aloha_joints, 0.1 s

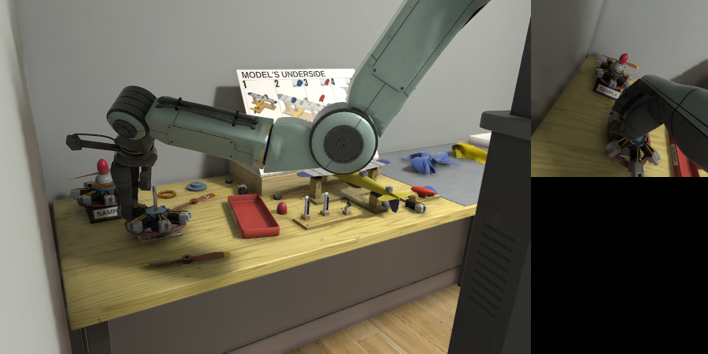R joints -68 23 77 -35 -80 68, 414 536 866, 6 8 -100, 100 3 6, 15, tips 20 40 148, 32 74 150, 8 73 148, -14 52 67. Torso joints 706. Camera -414 446 1196, 92 -23 -31, -24 -97 2
[-1.188, 0.400, 1.352, -0.616, -1.401, 1.180, 0.13, 0.020, 0.040, 0.148, 0.032, 0.074, 0.150, 0.008, 0.073, 0.148, -0.014, 0.052, 0.067, 0.706]

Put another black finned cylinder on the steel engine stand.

[-1.186, 0.395, 1.326, -0.613, -1.375, 1.200, 0.00, 0.025, 0.076, 0.133, 0.028, 0.055, 0.143, 0.007, 0.056, 0.141, -0.014, 0.052, 0.067, 0.706]
